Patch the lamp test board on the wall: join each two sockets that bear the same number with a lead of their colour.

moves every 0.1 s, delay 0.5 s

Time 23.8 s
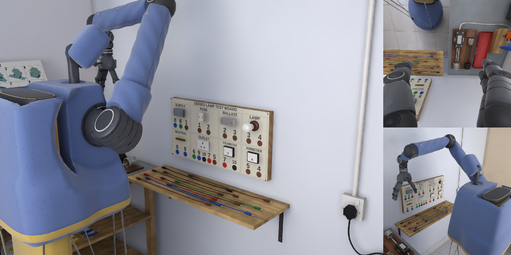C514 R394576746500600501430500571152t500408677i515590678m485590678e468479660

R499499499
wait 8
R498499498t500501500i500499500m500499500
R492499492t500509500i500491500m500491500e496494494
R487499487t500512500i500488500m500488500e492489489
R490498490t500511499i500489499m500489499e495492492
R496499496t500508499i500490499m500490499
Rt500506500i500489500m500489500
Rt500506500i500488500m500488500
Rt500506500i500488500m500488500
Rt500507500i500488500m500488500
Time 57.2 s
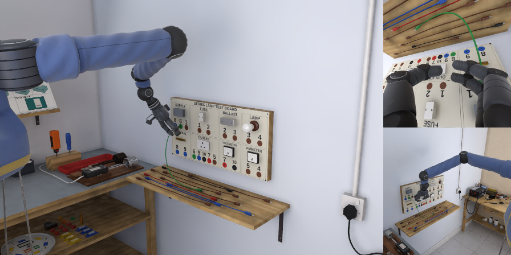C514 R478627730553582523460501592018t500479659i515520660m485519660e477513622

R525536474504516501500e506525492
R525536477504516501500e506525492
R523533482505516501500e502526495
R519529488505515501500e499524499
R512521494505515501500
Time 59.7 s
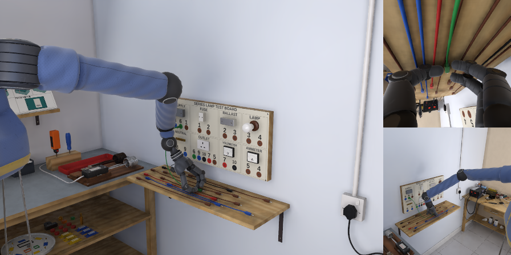C514 R505689700553584485555480581014t500481659i515518660m485518660e472555623

R500501498500500500500
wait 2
R500499498
R500497498
hold
R500498498
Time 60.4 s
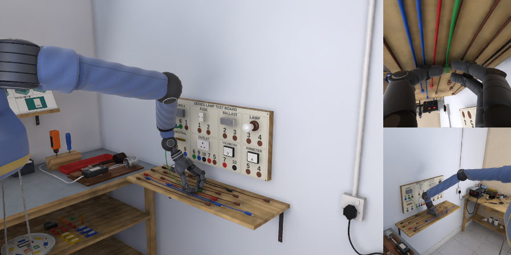C514 R505689700552584486555480581014t500481659i515518660m485518660e472555623

R499499498
R499501498
hold
hold
Rt500504500i500496500m500496500
Ri500495500m500495500
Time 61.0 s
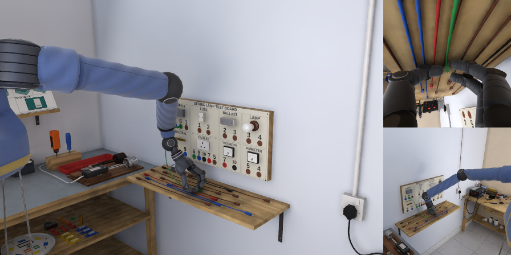C514 R505689699552584485555480581014t500481659i515518660m485518660e473555623

Rt500504500m500495500
Rt500504500i500495500m500495500
Rm500495500
Rt500504500i500496501m500495500
Rt500498500i500501501m500495500
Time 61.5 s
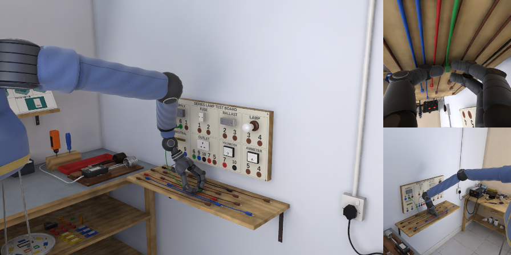C514 R505689699552584486555480581011t500483659i515517660m485516660e473555623

Rm500495500
Rt500501499i500500501m500500499
Rt500506497i500496499m500498498
R498501499t500511495i500492497m500494496
Rt500513492i500489495m500491494
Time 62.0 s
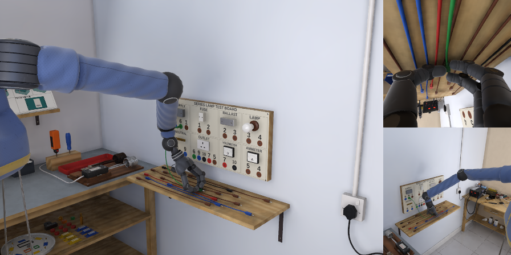C514 R505689699553584486555479581002t500487659i515514660m485508660e473555622

Rm500493496
Ri500488495
R499500499
R498495499
R498488499
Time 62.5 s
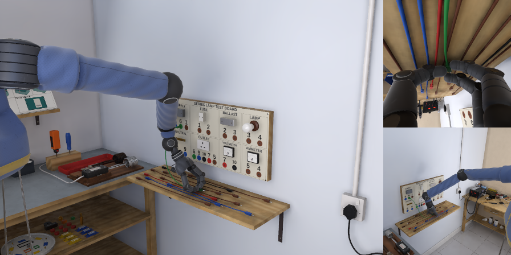C514 R505689699553584486555479581000t500488658i515515659m485503658e473555622

R499479499t500511493i500488495m500497498
R500475499t500508496i500491497m500499500
R499482499t500505497i500493498m500501501
hold
Ri500493497
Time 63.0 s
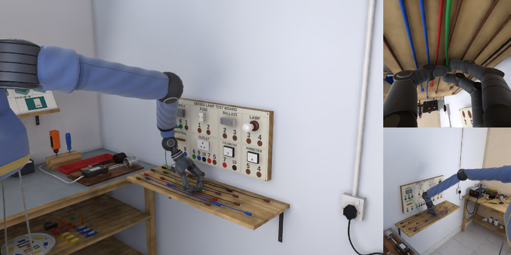C514 R505689699553584486555480581000t500489658i515515660m485501657e473555622

Rt500506496m500499499
hold
hold
R494490500500493500500t500508495i500491496m500497499
R488484501501485500500e513485489
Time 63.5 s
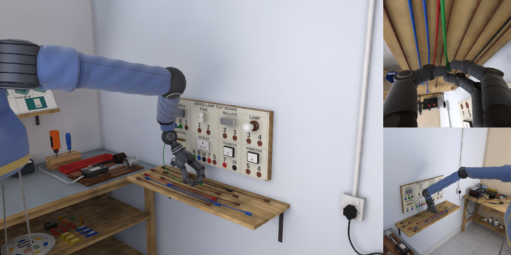C514 R505681699553584486555480581000t500489659i515515661m485502658e476550621

R485485505501482500500t500509494i500490495m500496498e512483490
R485490510501482500500
R485494515501483500500t500511492i500488494m500496497
R487497516500483500500t500513491i500487493m500495496
R487498517500483500500t500512492i500487494m500495497
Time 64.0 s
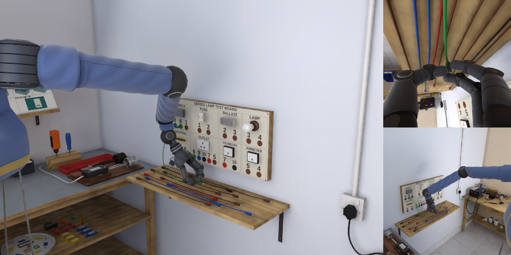C514 R504679699554584490548480585000t500489659i515515661m485502658e477549620

R487498517501483501500t500513492
R489498517501482501500t500514490i500485492m500494496e504493496
R489499517501482500500t500516489i500484491m500492495
R489499518502482500500t500517487i500482490m500491494
R490499519502482500500
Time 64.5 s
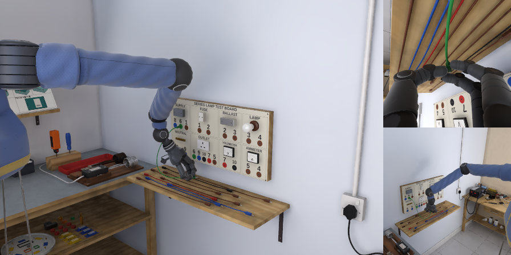C514 R496676707554583509517479596000t500489659i515515661m485501657e482542616

R492498519501482501500t500518487i500481490m500491494
R493498519501482501500
R495497519501483500500
R497495519501483500500e507507489
R501491518501482501500e510504485
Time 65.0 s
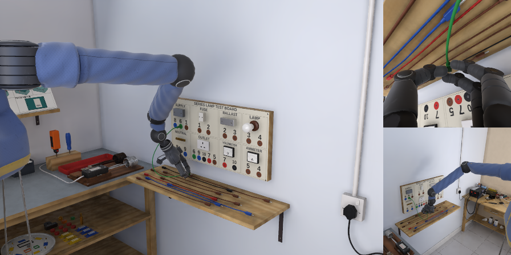C514 R490676718549583527484478596000t500490659i515515661m485500657e484538613

R506490515502483501500e507498490
R504492509502490500500e503498496
R500496502501496500500
Rt500515489i500483491m500493495
Rt500512492i500486493m500496497
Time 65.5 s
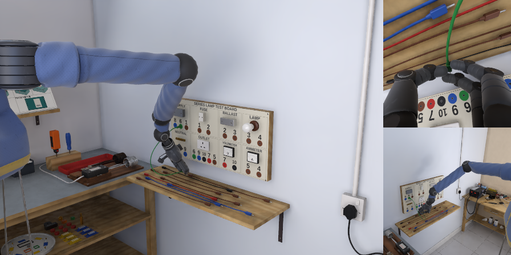C514 R488675729537583542454478586000t500490659i515515661m485500657e487537610

Rt500509495i500488495m500498499
hold
R499499499t500509494
R499500499
hold
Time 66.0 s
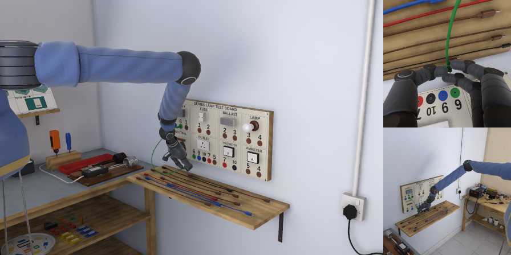C514 R489673733531582548443476578000t500490659i515515661m485500657e489535607

R499498499
hold
hold
R500490499500508500500
R502484497499515500500
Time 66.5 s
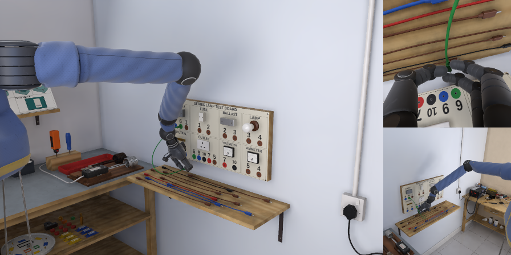C514 R489673733531582548443476579000t500489660i515515661m485500658e489536607

R505486495499517500500t500510493m500497498
R509492493499518500500t500512492i500487494m500495497
R512498491499518500500t500514490i500485492m500494496e489509514
R512503491499518499500t500515489i500484491m500493495e487511516
R512507491499518499500e485514518
R510508492499518499500
R510508493499518500500t500517487i500482490m500492494
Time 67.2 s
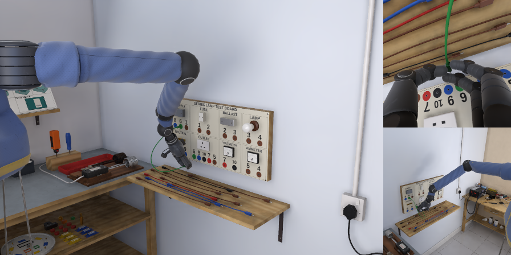C514 R491669732538583541458476587000t500489660i515515661m485500658e488535609

R509510493498518500500t500518486i500481489m500491493
R509511493499518499500t500517487i500482490m500492494
R507512494499518499500t500518487i500481490m500491494
R507513495499517499500t500517488
R505514496499517499500t500518487
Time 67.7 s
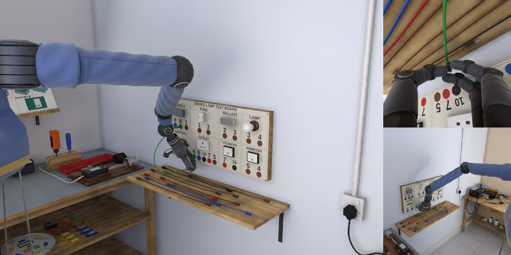C514 R499672727549583525489477597000t500489660i515515661m485500658e482540615

R503515497499518499500m500492494
R501515498499516500500i500481489m500491494
R499513499500510500500m500491493
R499509498m500492494
R498505498t500514490i500484491m500494496
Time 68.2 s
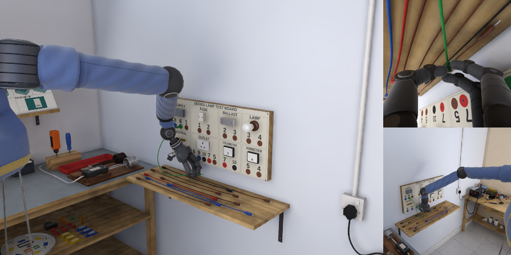C514 R504678724554584508519478596000t500490659i515515662m485499658e472551624

R499501499t500511493i500487494m500497498
Rt500509494i500488494m500498498
hold
hold
R498498499
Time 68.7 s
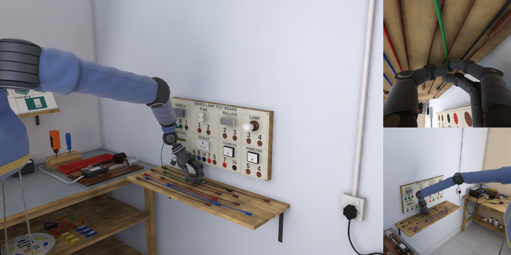C514 R506688722554584493544480588000t500490659i515515662m485499658e460561632

Rt500507496i500491496m500498499
Rt500503499i500497499m500499500
Rt500499500i500501500m500501500
Rt500498500i500502500m500502500
Rt500496500i500504500m500503500
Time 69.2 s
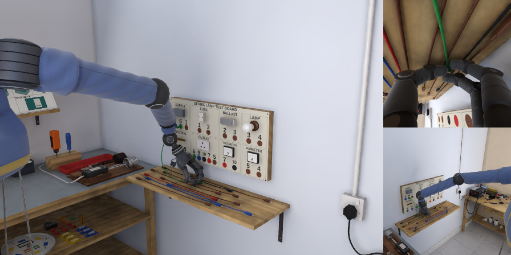C514 R505689723554584493543479588000t500490660i515515662m485500658e459562633

Rt500495500i500505500m500505500
Rt500492500i500507499m500515501
Rt500494499i500503499m500514501
Rt500497499i500498499
hold
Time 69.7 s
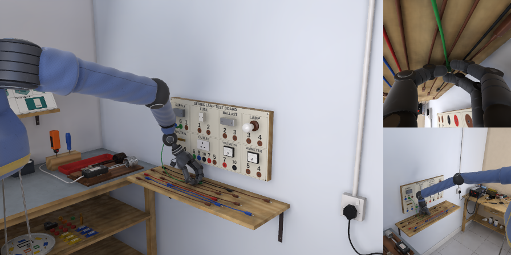C514 R505689723554584493543479588000t500488660i515516662m485501658e460562633

Rt500500499
hold
R499496499
R499492499m500501500e494498507
R498486499500499499500e499494503
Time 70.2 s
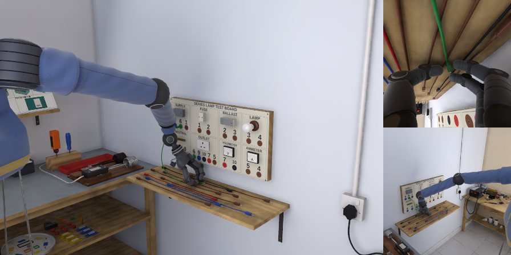C514 R505689723554584493543479588016t500480659i515521661m485516659e460562633

R496478498500495498500e510488495
R495470496500491498500m500502501e520480489
R493467494500489498500
R492471493499488497500
R493480495499488497500
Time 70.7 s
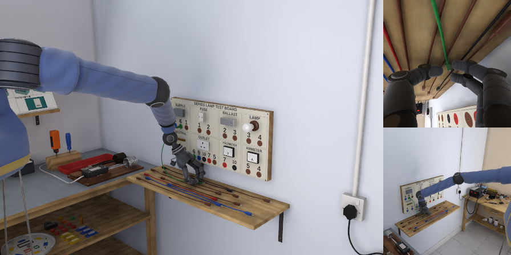C514 R505687723554584493543479588015t500480658i515518660m485517659e460561633

R494489498500490497500
R497496499500494498500
hold
R499498499
hold
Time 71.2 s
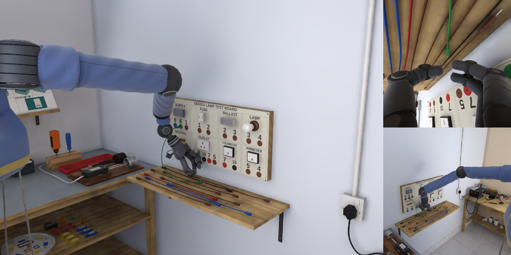C514 R503673721559581504524478594016t500480658i515518660m485518660e472548625

hold
hold
R499497500
hold
hold
hold
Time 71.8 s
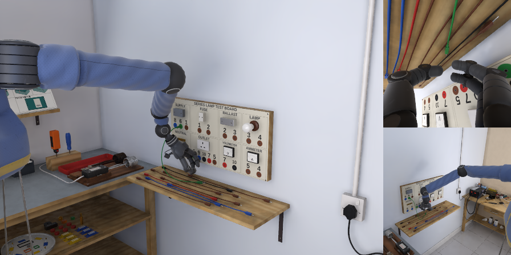C514 R502671720560580508517477596016t500480658i515518660m485518660e475546622

R502511502500495502500
R506525504499491504500e501512496
R509530504499490505500e500514497
R507528506500491505500e499515497
R504523503500494503500
R500515501
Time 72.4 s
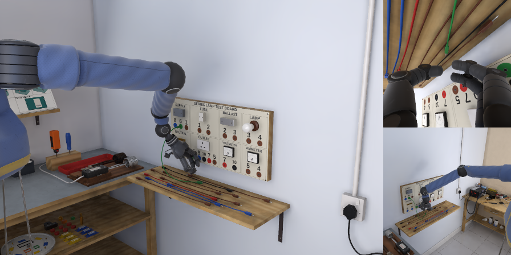C514 R502672721559580509516477596016t500480658i515518660m485519660e475546623

R499509500
R499505499
R499501499
hold
hold
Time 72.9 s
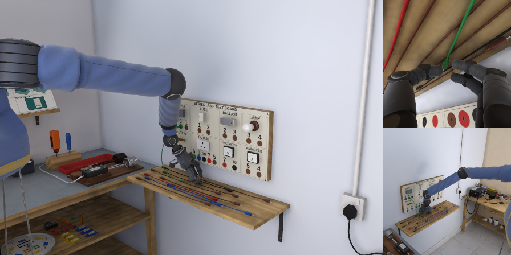C514 R506687724552584515504480598016t500480658i515518660m485519660e475551621

R500498499
R501497499t500500501
hold
R501498499
R500499499
R499501499
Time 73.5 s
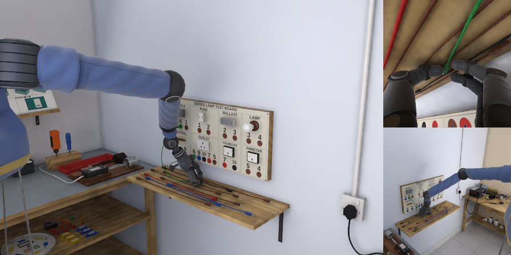C514 R506689724552584516503480598016t500480658i515518660m485519660e475554621

hold
hold
Rt500504500i500495500m500495500
hold
Rt500504500i500495500m500495500
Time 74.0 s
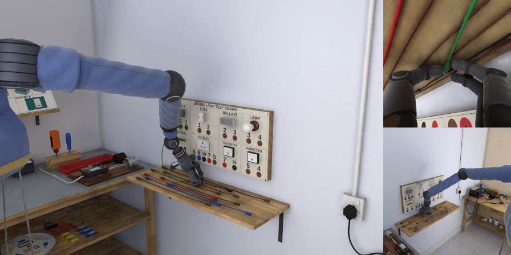C514 R507689724552584516503480598015t500481659i515518660m485519660e475554620

Rt500504500i500495500m500495500
Rm500495500
Rt500504500i500495501m500495500
Rt500504500m500495500
Rt500499500i500500501m500495500
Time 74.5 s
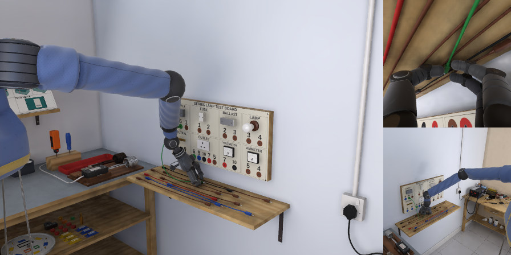C514 R507689724552584516503480598010t500484659i515517660m485515660e475554620

Rm500495500
Rt500503498i500497499m500498499
Rt500506497i500495498m500498497
hold
hold
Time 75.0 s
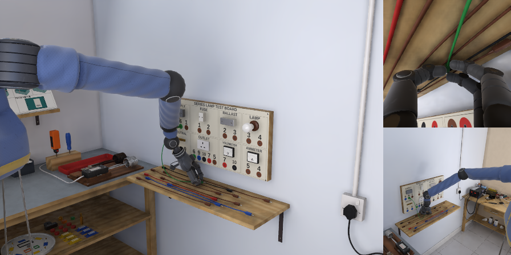C514 R507689724552584516504479598001t500488659i515514660m485508660e475554620

Rt500506496i500494498
R499498499i500493498m500499499
R498493498m500498499
R497484498
R496475497t500507496i500492496m500498499e505487498
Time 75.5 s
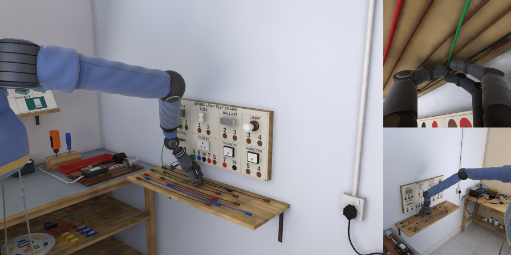C514 R507689724552584516504479598000t500488659i515515660m485504658e475554620

R495478496t500505497i500493497m500499500e504489498
R497488497t500506497e499498502
Rt500505497
Ri500492496
hold
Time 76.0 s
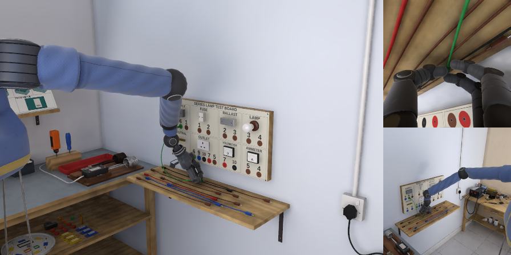C514 R506685724552584516503479598000t500489658i515515661m485503658e477552619

hold
R501509501
R503518503
R502518502t500506496m500498499
R499510501t500507496i500490496m500497499
